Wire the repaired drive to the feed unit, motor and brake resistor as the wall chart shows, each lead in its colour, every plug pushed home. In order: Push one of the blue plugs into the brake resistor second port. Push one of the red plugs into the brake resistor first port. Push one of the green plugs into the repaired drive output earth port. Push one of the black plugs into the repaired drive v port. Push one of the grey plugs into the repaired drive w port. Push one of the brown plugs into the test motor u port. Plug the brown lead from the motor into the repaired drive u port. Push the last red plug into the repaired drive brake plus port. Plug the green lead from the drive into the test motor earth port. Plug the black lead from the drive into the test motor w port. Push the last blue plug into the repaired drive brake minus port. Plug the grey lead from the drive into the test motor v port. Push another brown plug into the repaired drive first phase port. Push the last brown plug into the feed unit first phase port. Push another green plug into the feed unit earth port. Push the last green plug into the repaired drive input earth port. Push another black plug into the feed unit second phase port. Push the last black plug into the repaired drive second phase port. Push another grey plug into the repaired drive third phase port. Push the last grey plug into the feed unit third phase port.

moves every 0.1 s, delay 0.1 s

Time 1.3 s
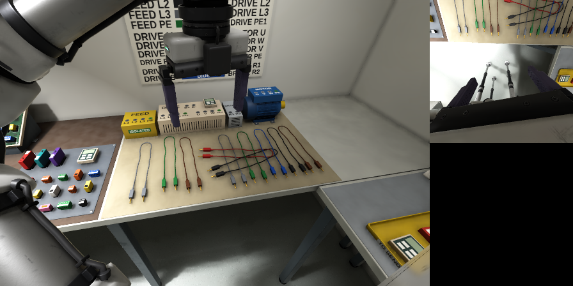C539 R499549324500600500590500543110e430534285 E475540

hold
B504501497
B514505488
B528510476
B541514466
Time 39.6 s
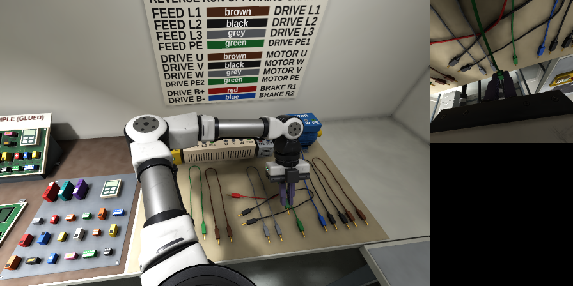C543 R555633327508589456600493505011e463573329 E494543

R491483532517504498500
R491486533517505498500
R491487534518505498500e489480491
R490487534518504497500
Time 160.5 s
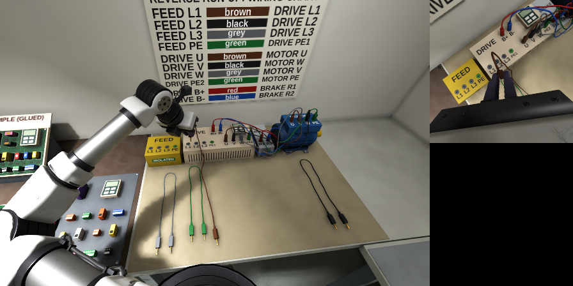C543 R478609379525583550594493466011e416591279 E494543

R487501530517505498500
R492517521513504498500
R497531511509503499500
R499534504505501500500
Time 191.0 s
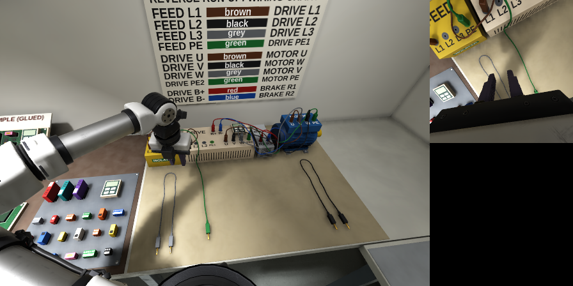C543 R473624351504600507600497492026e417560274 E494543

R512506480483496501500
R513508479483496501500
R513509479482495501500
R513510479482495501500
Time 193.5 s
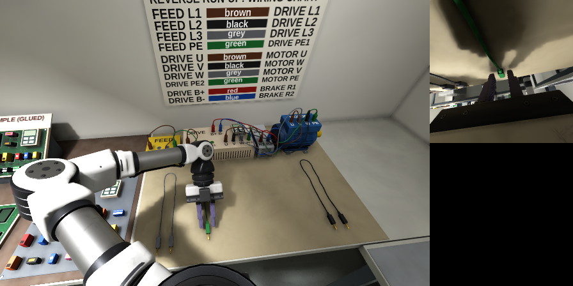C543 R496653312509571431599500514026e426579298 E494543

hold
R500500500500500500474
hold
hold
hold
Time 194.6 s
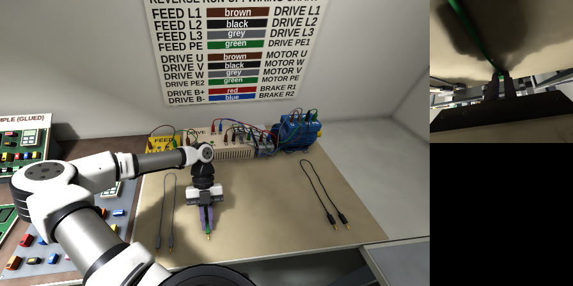C543 R496651312509573433599501514011e426577298 E494543

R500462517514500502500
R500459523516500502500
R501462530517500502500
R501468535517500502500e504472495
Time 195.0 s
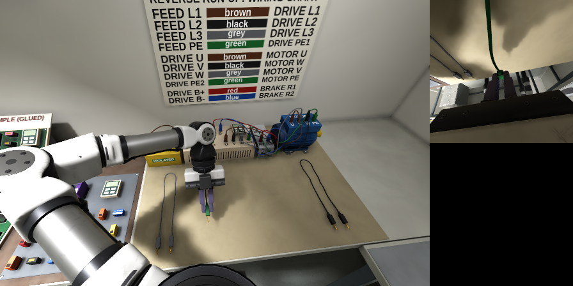C543 R496634322506587451599500514011e425564294 E494543

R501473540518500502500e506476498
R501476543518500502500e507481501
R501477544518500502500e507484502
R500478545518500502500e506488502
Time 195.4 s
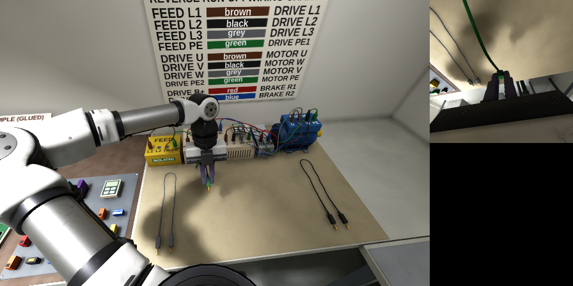C543 R497623340503597476599500514012e428554294 E494543

R500478545519500502500e503501505
R501478545519500502500e503503506
R501478545518500502500
R500477545518500502500
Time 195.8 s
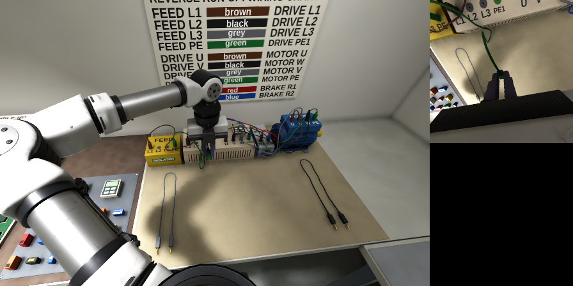C543 R497613360500600503599499514011e431553296 E494543

R500477544519500502500
R501478544519500502500e505500507
R501478545518500502500e504509511
R500478545518500502500e506506511
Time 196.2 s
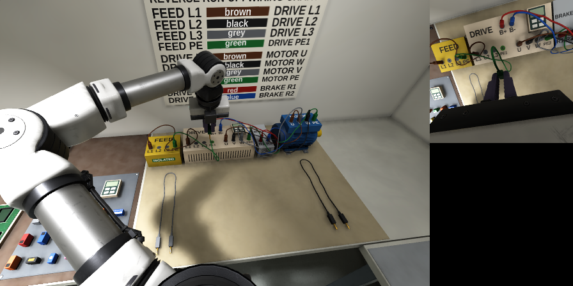C543 R497603379497596529599499513011e433553300 E494543

R500479544519500502500
R501482542519500502500
R501490539518500503500
R500501533518500503500
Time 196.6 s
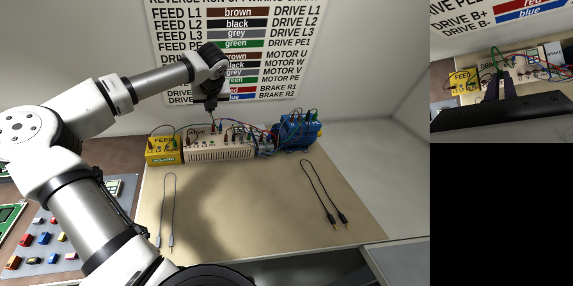C543 R497596397494584554599499513011e436553303 E494543

R500519518517500502500
R501535501515500501500
R503537481509500501500
R504531469504500500500
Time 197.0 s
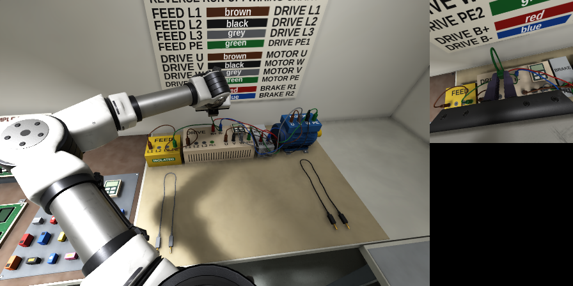C543 R497607399492571570599499513011e432559301 E494543

R503529475e490515493
R501531487e494518499
R500531495e498517503
R500527498
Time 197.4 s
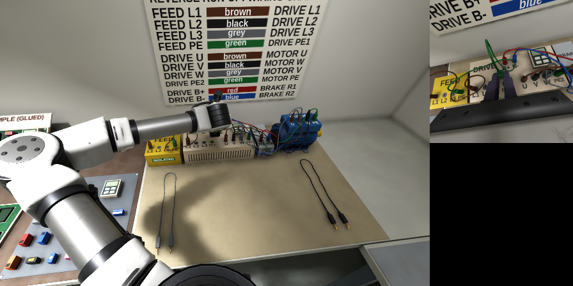C543 R498620392492570571599498513011e429565300 E494543

R501516499
hold
R500501500
hold
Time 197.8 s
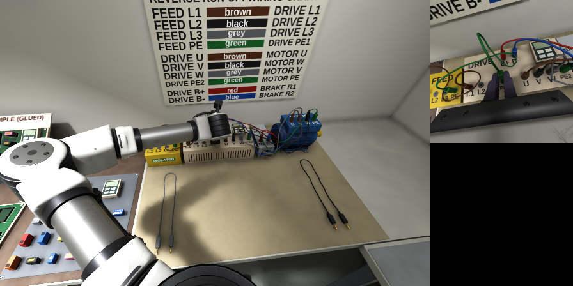C543 R498624392492570571599498513011e429568301 E494543

hold
R500504499500500501500
R500508498499500503500
R500507498
R499504500
R499504500
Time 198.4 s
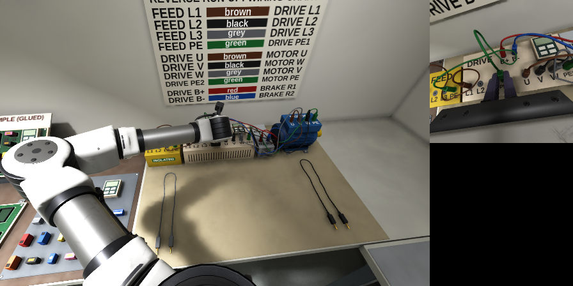C543 R498626391490571570599501513011e430568302 E494543

R500505500
R500506500
R500507500
R499505501
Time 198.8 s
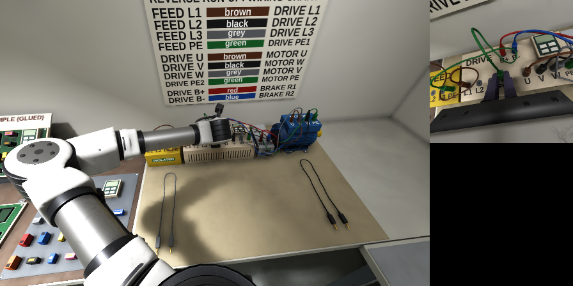C543 R498628391490571570599501513011e430569302 E494543

hold
hold
R499508501
R499512501499500500500
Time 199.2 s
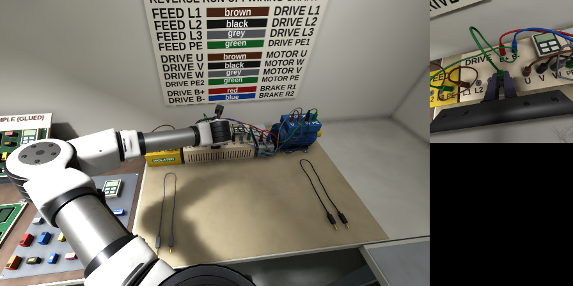C543 R498629391490570570599501513011e430570302 E494543

R499515502
R499516502498500500500
R499516503
R499514503
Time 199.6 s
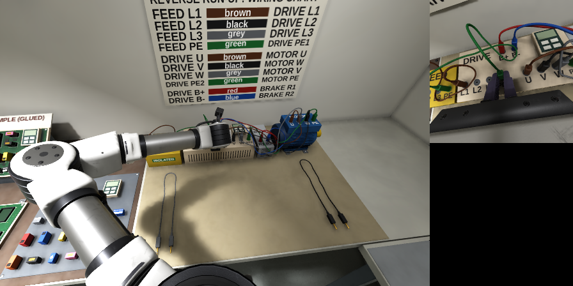C543 R498632392490570571599501513011e430572303 E494543

hold
hold
R499509502
R499505501498500500500
R499502501499500500500
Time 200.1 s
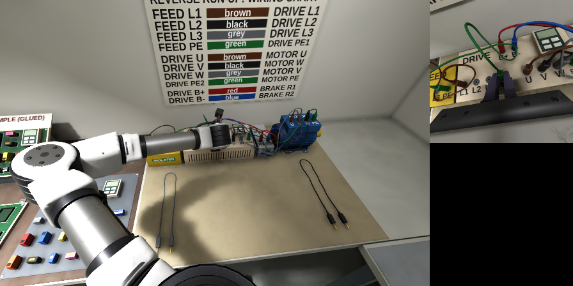C543 R498632391490570571599501513011e430571303 E494543

R500499501
R500498501
hold
hold
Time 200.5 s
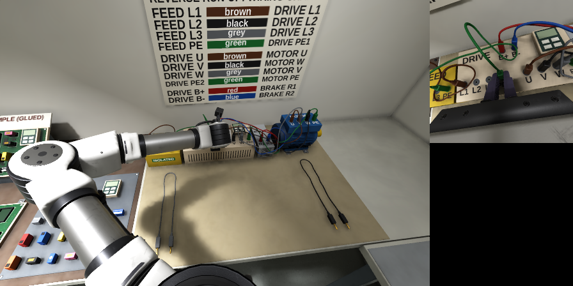C543 R498631391491571570599501513011e430570302 E494543

R500498500501500500510
R500498500501500500509
hold
hold
hold
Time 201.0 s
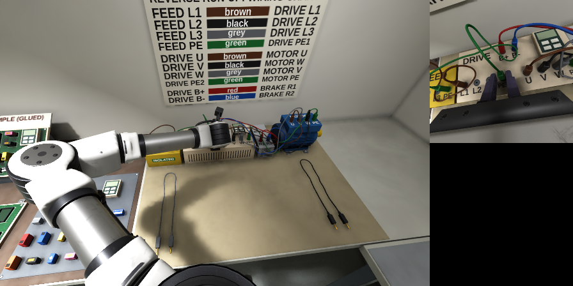C543 R498631391491570570599500513020e430570302 E494543

hold
R500496495
R502486486
R505479478499500500500
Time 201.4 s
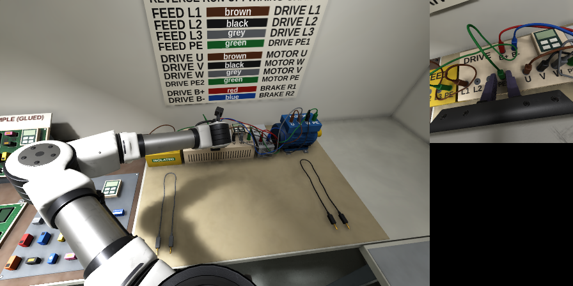C543 R499628388491570570599500513020e429568301 E494543

R509478474497500500500e498485493
R517483474493500499506e504487501
R525490476488500499500
R532497478485500499500
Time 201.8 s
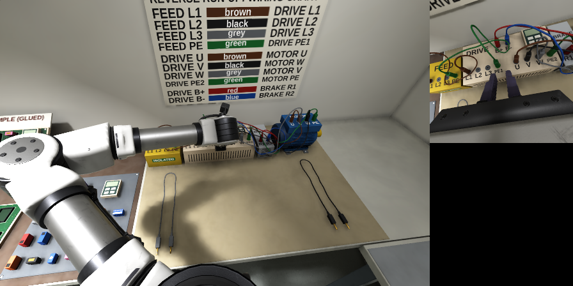C543 R506621377492577563599501513020e431562301 E494543

R535501480483500498500
R536502480482500498500
R536503480482500498500
R537503481482500497500
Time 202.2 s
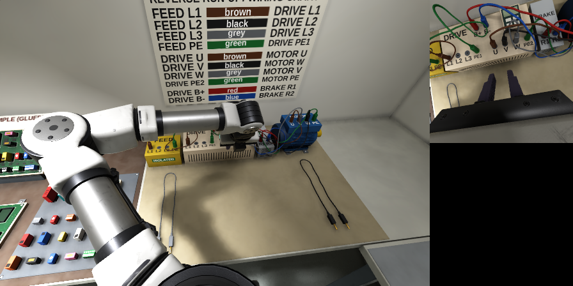C543 R521622369494591541599501512026e441560311 E494543

R536503481482501497500
R536503480482501498500
R536502480482500498500
R537503481482500498500
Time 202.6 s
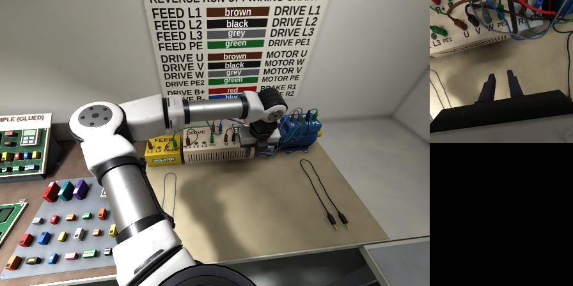C543 R537623360498599515599501512026e453562321 E494543

R537505481483500498500
R537507480483500498500
R537507480482500498500
R537509480482501498500
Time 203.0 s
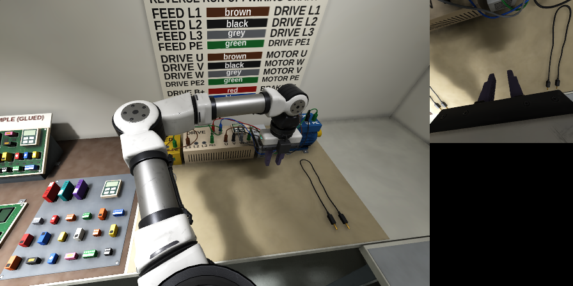C543 R553625352501599489599501511026e467568330 E494543

R537511480483501498500
R537514480483500498500
R538516480482500498500
R539518479482500498500
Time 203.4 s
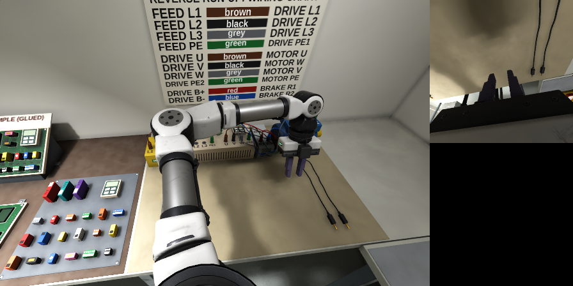C543 R569631343503593463599501510026e482578336 E494543

R539519479483500498500
R539520479483500498500
R538520480483501498500
R534518482484501499500
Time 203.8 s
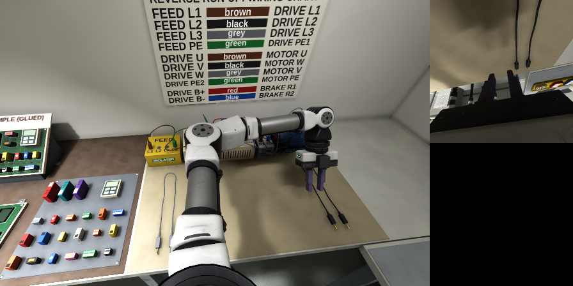C543 R586639335505580440600500510026e499590337 E494543

R528515485487500499500
R519510490492499499500
hold
R501500499
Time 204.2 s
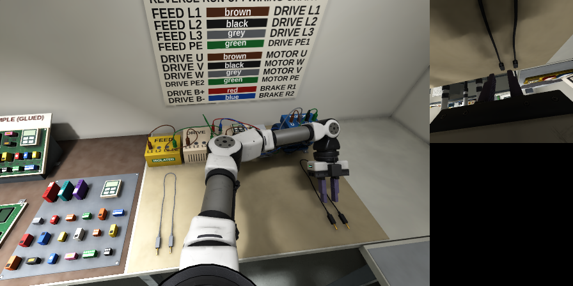C543 R595643330506571430600501510026e508596336 E494543

hold
hold
R501506494
R501512486
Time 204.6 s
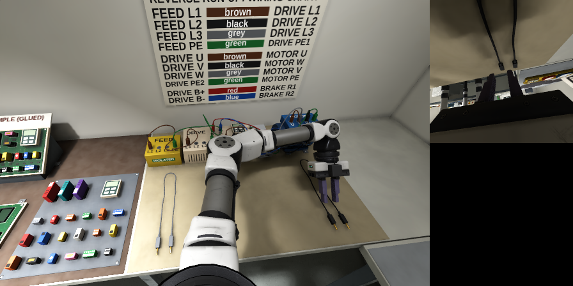C543 R595644329506571430600501510026e508597336 E494543

R501515483
R501515484
R501515484
R501513485
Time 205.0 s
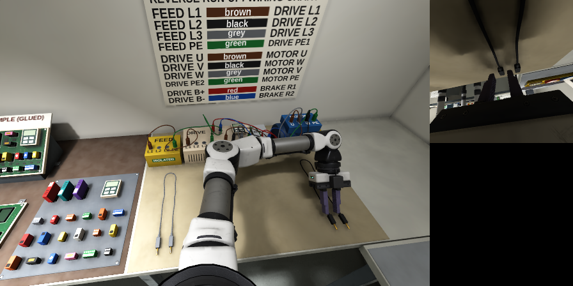C543 R595651322506571430600501510026e506601335 E494543

R500508492500499500500
hold
R500500500
R500500500500500500474
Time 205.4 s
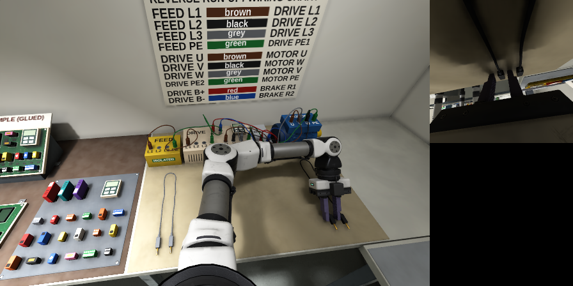C543 R595653320507571430599501511026e505602335 E494543

hold
hold
hold
hold
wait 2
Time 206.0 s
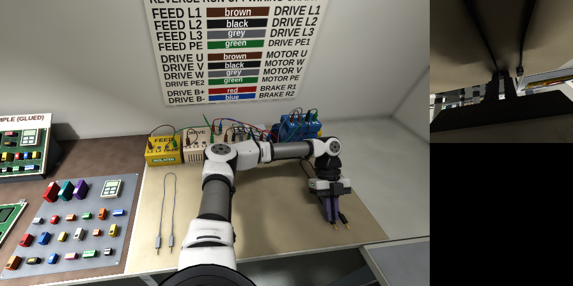C543 R595653320507571430599501511011e505602335 E494543

hold
R496487502504500500500
R491472504509500501500
R483463508514500502500
R475462511516500502500
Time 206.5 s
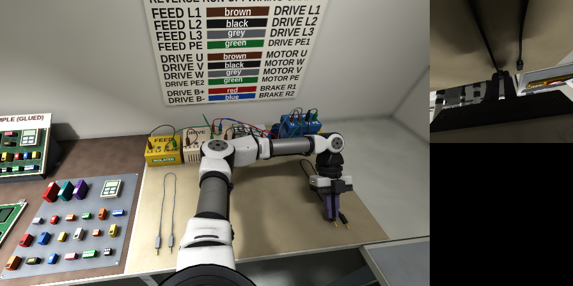C543 R593645321506578437599501511011e500593337 E494543

R467467515515500501500
R460475517514500501500
R455483520512500502500
R453489521511500502500
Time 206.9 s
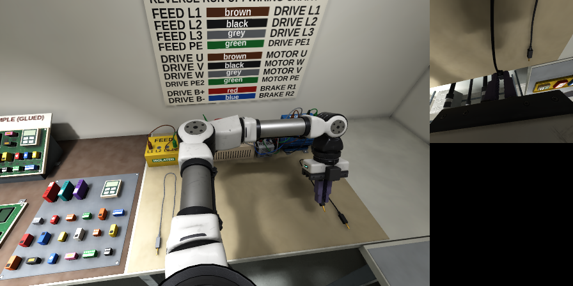C543 R578632327505590457599500511011e484581336 E494543

R452491521511500501500
R452491520512500501500
R452491520511500502500e458481483
R452492521511500502500
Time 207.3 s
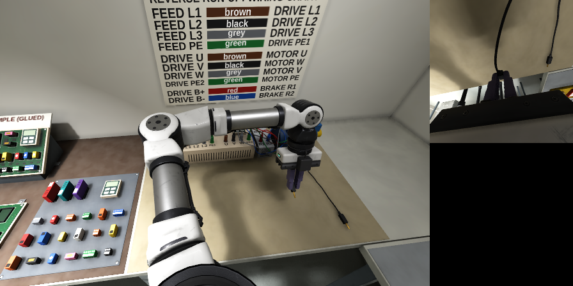C543 R557628336503596473599500511011e465573330 E494543

R452492521511500502500
R452491521511500501500
R452491521512499501500
R452491521512499501500
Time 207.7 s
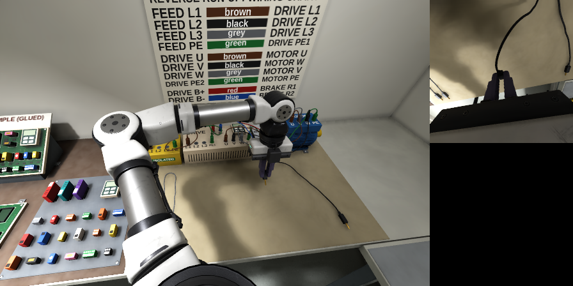C543 R536625345502599489599500512011e448568319 E494543

R452491521511500502500
R452492521511500502500
R452491521512500501500
R452491521512500501500
